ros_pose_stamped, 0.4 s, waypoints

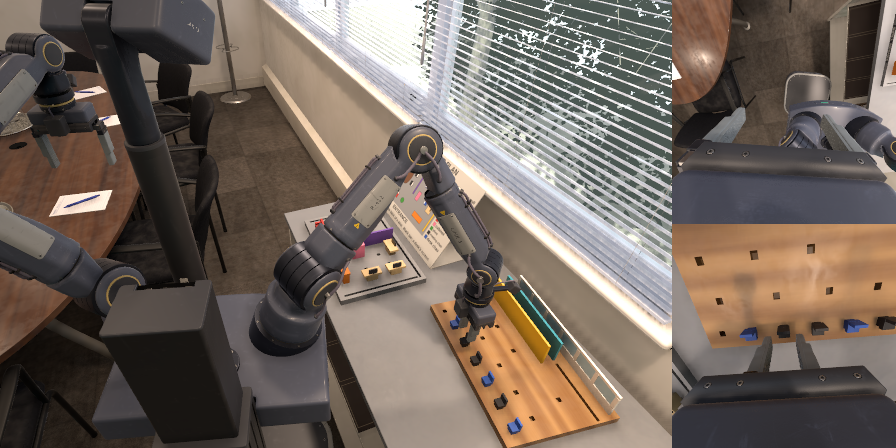R 80 -594 79, 0 0 -100, -99 -15 0, 34. L 277 270 514, 0 0 -100, 0 -100 0, 110. Base. Camera -568 -225 958, 79 -5 -62, -8 -100 -2
right_pose: {position: {x: 0.0796, y: -0.5936, z: 0.0795}, orientation: {x: 0.759, y: -0.652, z: 0.001, w: 0.000}}
right_gripper: {position: 0.0335}
left_pose: {position: {x: 0.2768, y: 0.2697, z: 0.5135}, orientation: {x: -1.000, y: 0.000, z: 0.001, w: 0.001}}
left_gripper: {position: 0.1100}
base: {forward: 0.0000, left: 0.0000, turn_left: 0.000}

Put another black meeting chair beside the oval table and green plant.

right_pose: {position: {x: 0.0794, y: -0.5942, z: 0.0390}, orientation: {x: 0.759, y: -0.652, z: 0.001, w: 0.000}}
